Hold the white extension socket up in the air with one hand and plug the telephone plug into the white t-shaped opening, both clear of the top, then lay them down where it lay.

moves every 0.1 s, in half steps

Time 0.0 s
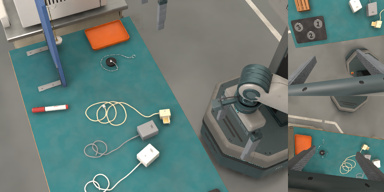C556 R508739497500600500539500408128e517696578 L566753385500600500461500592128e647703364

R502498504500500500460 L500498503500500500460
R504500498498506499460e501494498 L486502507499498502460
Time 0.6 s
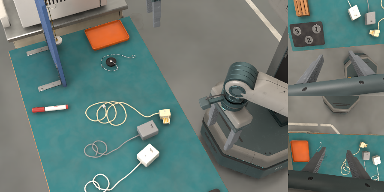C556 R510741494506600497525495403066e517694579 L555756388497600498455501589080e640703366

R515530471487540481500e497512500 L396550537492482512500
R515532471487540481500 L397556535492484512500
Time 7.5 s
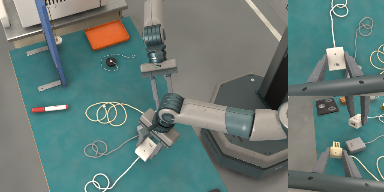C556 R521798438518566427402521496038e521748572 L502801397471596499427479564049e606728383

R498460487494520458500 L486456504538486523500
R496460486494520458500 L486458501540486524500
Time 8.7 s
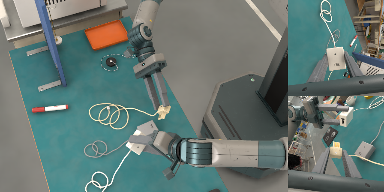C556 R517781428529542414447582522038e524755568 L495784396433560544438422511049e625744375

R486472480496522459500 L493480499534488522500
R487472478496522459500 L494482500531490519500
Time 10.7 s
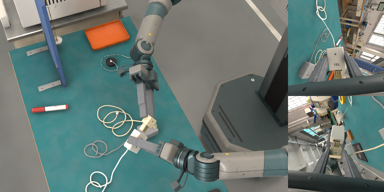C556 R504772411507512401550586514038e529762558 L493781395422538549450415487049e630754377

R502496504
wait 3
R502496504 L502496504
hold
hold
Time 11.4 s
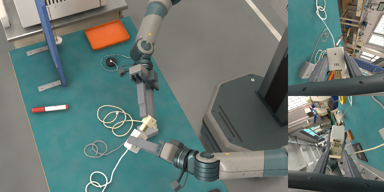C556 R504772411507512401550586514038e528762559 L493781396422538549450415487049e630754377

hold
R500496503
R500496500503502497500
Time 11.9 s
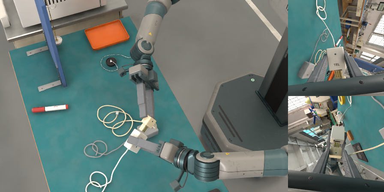C556 R504772411507512401551585514038e528761558 L493781396422538549450415487049e630754377

R495500493
R495502493
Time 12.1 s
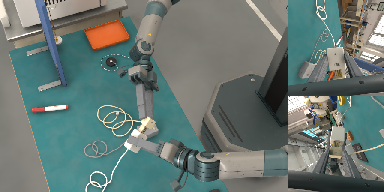C556 R503772410507513401551585515038e528760557 L493781396422538549450415487049e630754377

R495502493
R495502493
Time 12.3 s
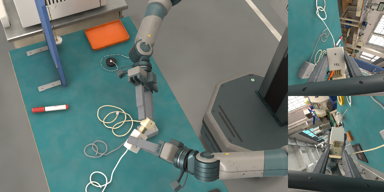C556 R503773409507513401551585515038e528761556 L493781395422538549450415487049e630754377

R494502492
R495502493 L502498504
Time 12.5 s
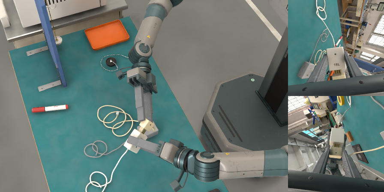C556 R502773408507513401551584515038e529761555 L493781395422538549450415486049e630754377

R494502492
R492504493
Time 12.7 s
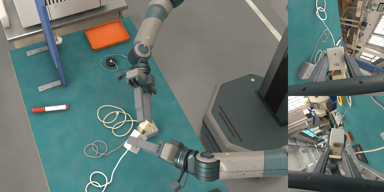C556 R502774408507513401551584515038e529761554 L493781395422538549450415486049e630754377

R492504491
R492502491
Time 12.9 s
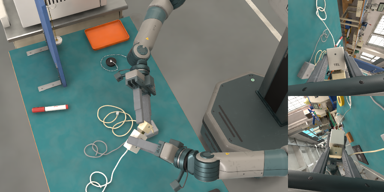C556 R501774407507513401551584515038e530762553 L493781395422538549450415486049e630754377

R492502491
R492502491
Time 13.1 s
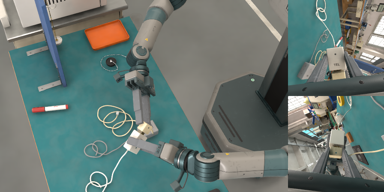C556 R501774406508513401551584515038e530762551 L493781395421538548450415486049e630754377

R489504491
R491504489
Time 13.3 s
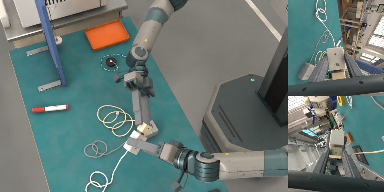C556 R501775406508513401551585515038e531762550 L492781394421539548450415486049e630754377

R489506488
R488506487
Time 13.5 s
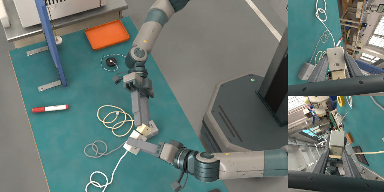C556 R500775405508513401551585515038e531763549 L492781394421539548450415486049e630754377

R491506489
R492502493
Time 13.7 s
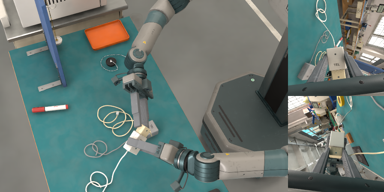C556 R500776404509513401551585515038e532763548 L492781394421539548450415486049e630754377

R494500498
R497498500 L505492515502504501500
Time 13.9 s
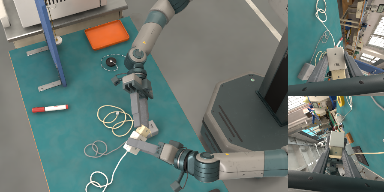C556 R500776404509513401551584515038e532763547 L492782394421539548450415486049e630754377

R499496504
R502494507
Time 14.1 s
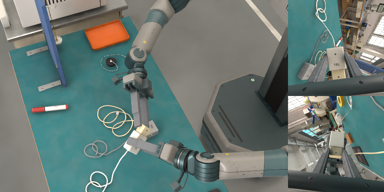C556 R500775405508513401551585515038e532763548 L493781395421538548450415486049e630754377

R505492510
R506492511
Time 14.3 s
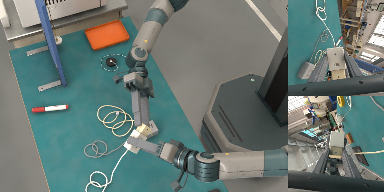C556 R500775405507513401551585515038e531762549 L493781395422538549450415486049e630754377

R508492509
L502498504
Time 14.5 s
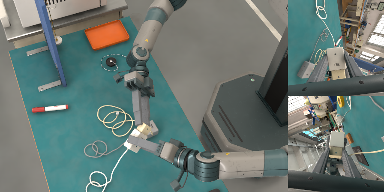C556 R500775406506513401551585515038e530762551 L493781396422538550450415487049e630754377

hold
hold
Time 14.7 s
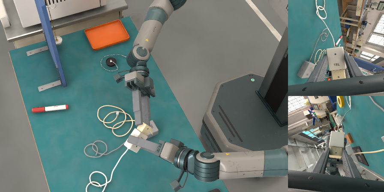C556 R500775406506514401551585515038e530762551 L493781396422538550450415486049e630754377

R503494508498500499527
R502492515
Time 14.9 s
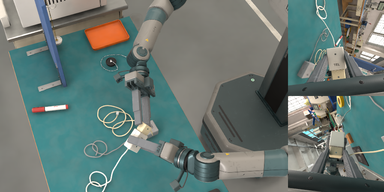C556 R501775406506514401551584515044e530762551 L493781396422538550450415486049e630754377

R501490535
R498492557
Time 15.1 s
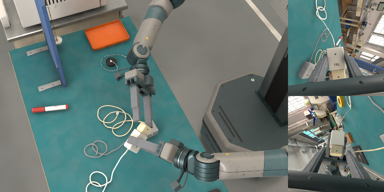C556 R500774409506513401552584514065e530762553 L493781396422538549450415486049e630754377

R499488589
R501486615
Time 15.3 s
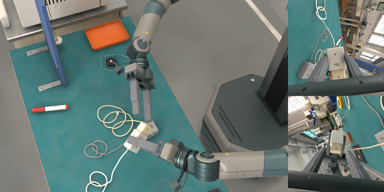C556 R500774414506513401552584514065e528762560 L493781396422538549450415486049e630754377

R502486632 L502496504494502498500
R505486634 L503500503490504494500e487476497
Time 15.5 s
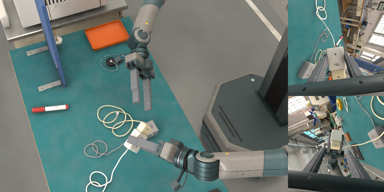C556 R500773424506513401552584514065e526761572 L493781396422539549450415487049e630754377

R505488622 L505502504481506489500
R508492600 L507506501475508486500
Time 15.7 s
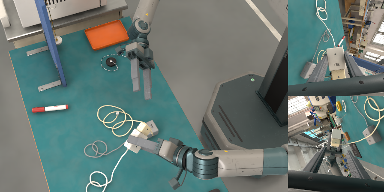C556 R500772437505513401552584514065e525760583 L493782396425544548446416494049e629751376

R507494565 L509508502468510482500
L510512504465512480500
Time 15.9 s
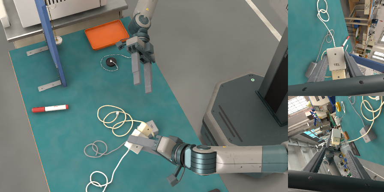C556 R501771443506513401552584514065e526760589 L494783396428553546442418503049e628747375

L512514505462512477500
L514516505462512477500
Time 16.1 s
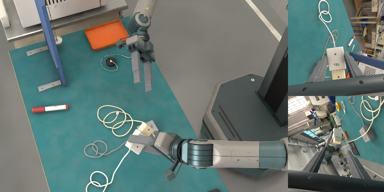C556 R501771443506513401552584514065e526760590 L495784396434562542437423514049e625743375

L516518506462512477500
L517518505462512477500
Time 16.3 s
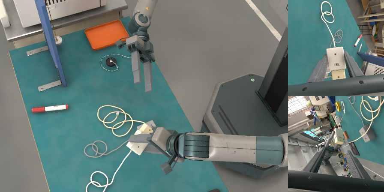C556 R501771443506513401552584514065e526761590 L496786396440570537433430525049e623739375

L518520507462514477500
L518520507462514477500
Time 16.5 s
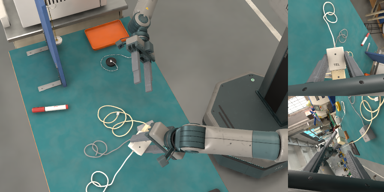C556 R501771443506513401552584514065e526761590 L497788397444576533431436532049e620735375

L518524507462514477500
L517524505462512477500
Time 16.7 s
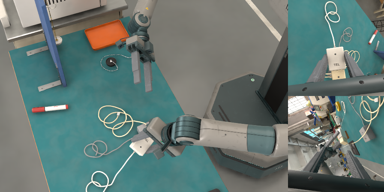C556 R501771443506513401552584514065e526761590 L499791397452585524428447544049e617733377

L519528506462512477500
L517528505462512477500
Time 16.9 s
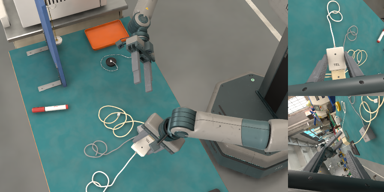C556 R501771443506513401552584514065e526761590 L500793398459590516426457552049e614730378

L519530503462514477500
L517530502462514477500
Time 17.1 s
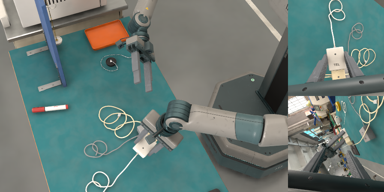C556 R501771443506513401552584514065e526761590 L501796398466594507426468559049e610728380

L516532500460514479500
L516534500462512480500
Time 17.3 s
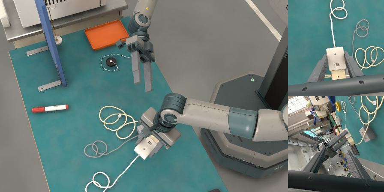C556 R501771443506513401552584514065e526761590 L502799398472596498427480566049e606727382

L513532501466510481500
L510530498470510482500
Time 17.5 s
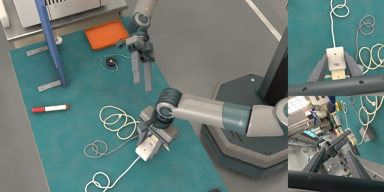C556 R501771443506513401552584514065e526761590 L503802398477597489428491569049e603726385

L508532499479506487500
L506534502488504492500
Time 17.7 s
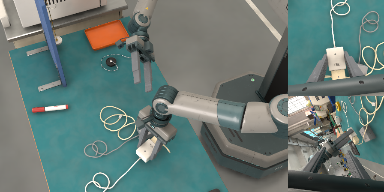C556 R501771443506513401552584514065e526761590 L504805397480597483430498571049e600726388

L504526501494502498500
hold
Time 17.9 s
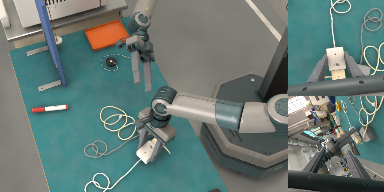C556 R501771443506513401552584514065e526761590 L504808397481597482430499571049e599728388

hold
hold
hold
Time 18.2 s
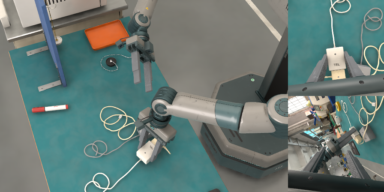C556 R501771443506513401552584514065e526761590 L504808397481596482430499572049e599728389

hold
L503498500
R503498500
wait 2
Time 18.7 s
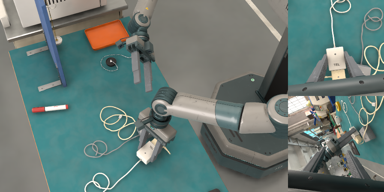C556 R501771443506513401552584514065e526761590 L504808397481596482430499572049e599728388

hold
R502498501 L503506500
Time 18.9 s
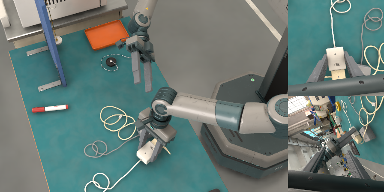C556 R501771443506513401552584514065e526761590 L504808397481596482430499572049e599728388

L501514498498500499500
L503518500
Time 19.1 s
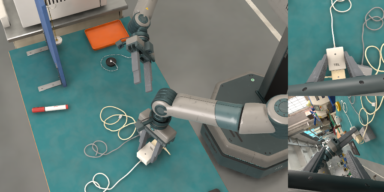C556 R501771443506513401552584514065e526761590 L504810397481597482430500571049e599729389

L503516500
L503514500
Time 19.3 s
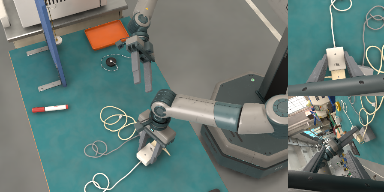C556 R501771443506513401552584514065e526761590 L504811397481596482430500572049e598729389

L503510500
L502506501
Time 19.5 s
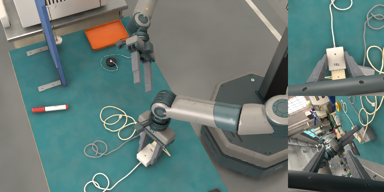C556 R501771443506513401552584514065e526761590 L504812397481596482430500572049e598730389

hold
hold
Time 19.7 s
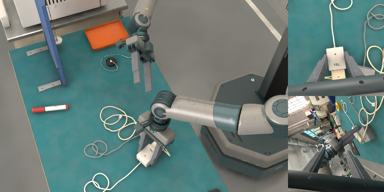C556 R501771443506513401552584514065e526761590 L504812397481596482430500572049e598730389

hold
L503498503500500500531
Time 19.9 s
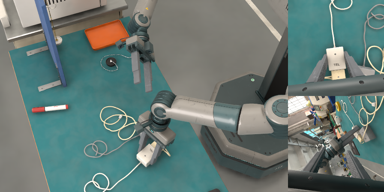C556 R501771443506513401552584514065e526761590 L504812397481596482430500572054e598730389

hold
hold
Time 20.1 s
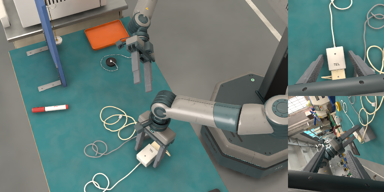C556 R501771443506513401552584514065e526761590 L504812397481597482430500572080e598730389

L503498500
L503496500
L504486501
L506470505
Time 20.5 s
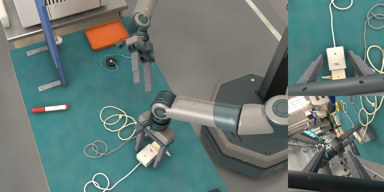C556 R501771443506513401552584514065e526761590 L504812397481597482430500572080e598730389

L511448509
L514428512
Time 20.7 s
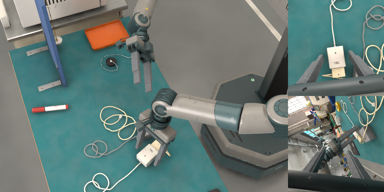C556 R501771443506513401552584514065e526761590 L505809397481597482430500572080e599728388

L514406515
L515392516
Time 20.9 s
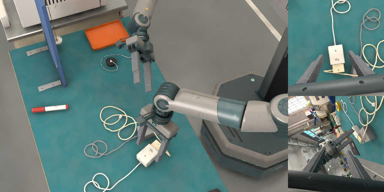C556 R501771443506513401552584514065e526761590 L506802398481596481430500572080e600725387

L515396516
L514412512
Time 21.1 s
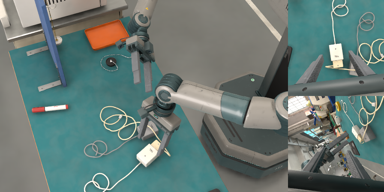C556 R501771443506513401552584514065e526761590 L507792400481596481430500572080e601720386

L509444508
hold
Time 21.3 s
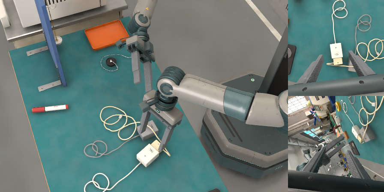C556 R501771443506513401552584514065e526761590 L508787400481596482430500572080e601717385

hold
hold
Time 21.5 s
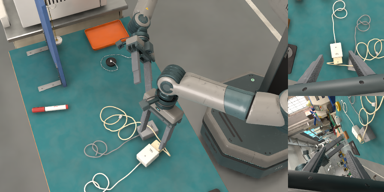C556 R501771443506513401552584514065e526761590 L508786401481597482430500572080e601716385

hold
hold
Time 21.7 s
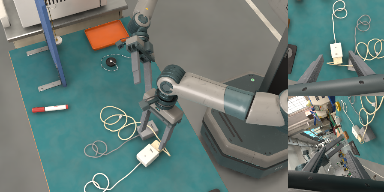C556 R501771443506513401552584514065e526761590 L508786401481597482430500572080e601716385

hold
hold
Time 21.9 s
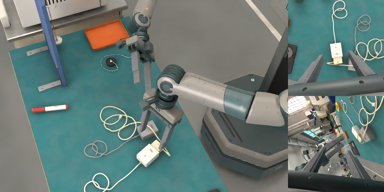C556 R501771443506513401552584514065e526761590 L508786401481597482430500572080e601716385

hold
hold
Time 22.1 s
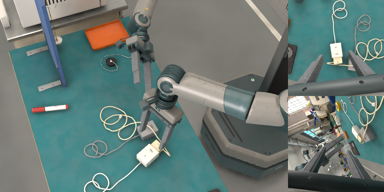C556 R501771443506513401552584514065e526761590 L508786401481597482430500572080e601716385

hold
